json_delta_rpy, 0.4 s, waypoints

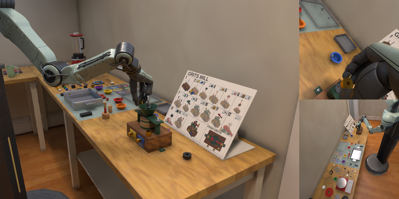R 153 -621 949, -1 0 -100, 95 -31 -1, 20, tips 20 36 148, 30 76 150, 9 75 150, -14 51 68. Base. Camera -873 -936 1327, 91 24 -33, 25 -97 0

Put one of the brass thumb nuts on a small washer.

{"arm": {"position": {"x": -0.3, "y": 1.1, "z": -8.4}, "rotation": {"roll": -0.6, "pitch": -0.2, "yaw": 0.1}, "grip": 0.04, "thumb": {"thumb_x": 0.3, "thumb_y": 11.5, "thumb_z": -3.0}, "index": {"index_x": -1.0, "index_y": -6.8, "index_z": -2.0}, "middle": {"middle_x": -0.4, "middle_y": -5.3, "middle_z": -2.0}, "ring": {"ring_x": 0.0, "ring_y": 0.1, "ring_z": 0.0}}}
